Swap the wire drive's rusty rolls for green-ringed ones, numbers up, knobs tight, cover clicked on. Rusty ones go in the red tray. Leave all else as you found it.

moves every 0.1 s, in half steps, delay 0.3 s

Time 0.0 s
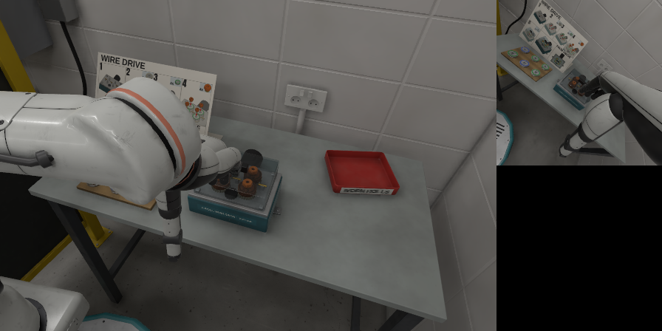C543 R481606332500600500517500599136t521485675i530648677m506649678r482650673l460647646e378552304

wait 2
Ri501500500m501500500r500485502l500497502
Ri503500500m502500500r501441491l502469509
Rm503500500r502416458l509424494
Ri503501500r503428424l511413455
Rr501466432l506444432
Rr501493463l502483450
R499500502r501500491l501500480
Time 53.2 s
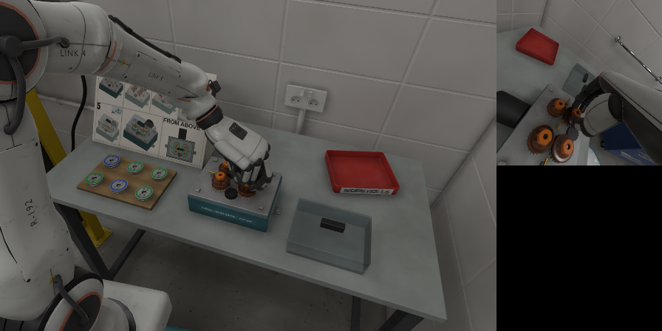C543 R507646389505600498597494475018t522544676i533584677m509584678r486560580l469559572e441528311

R498498496503432500500
R498498496503446500500
R498498496503462500500
R498498499503470500500t498510497m499494497r499501499
R498498499502476501500
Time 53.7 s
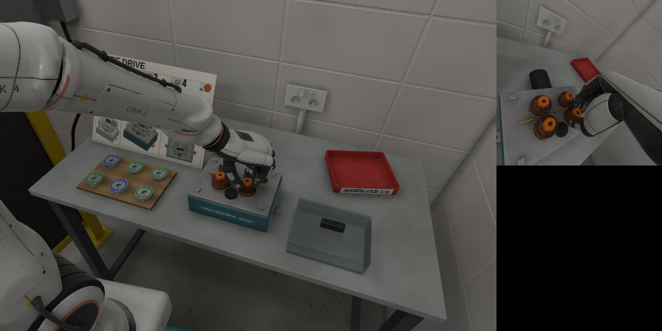C543 R507645388505600502587494548018t522545676i533585677m509585678r486560580l469559572e434526292

R500498497502480501500
R500498497502482501500
R500498497502484501500
R500498497502484501500
R500498497502484501500
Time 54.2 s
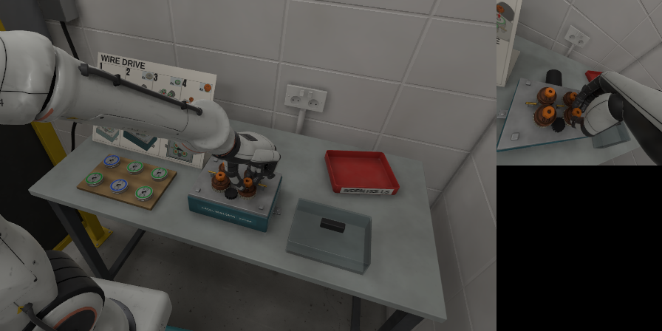C543 R506645388505600503570494572018t521546676i533585678m508585678r485561579l469560572e432526290

R501498498502484501500
R500498500502482501500
R500498497500480500500
R500498497500476500500
R501498498502472501500
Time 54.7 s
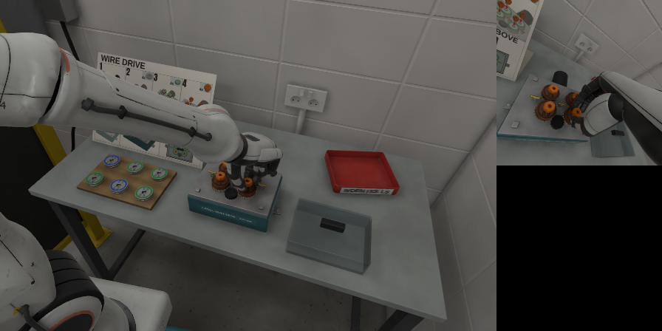C543 R506645388504600504557494582018t522546676i533585678m508585678r485561579l469560572e432526291

R501498498502464501500
R501498498502458501500
R501498498500448503500
R501498498500434503500
R503498500500424503500
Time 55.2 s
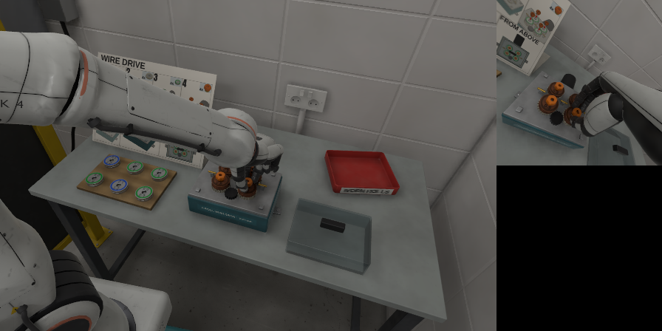C543 R507645388503600505534494594018t522546676i533585678m508585678r485561579l469560572e435526294

R503500500500414503500
R502500501500404503500
R502502501499398504500
R502500501496396505500
R502494501496408505500
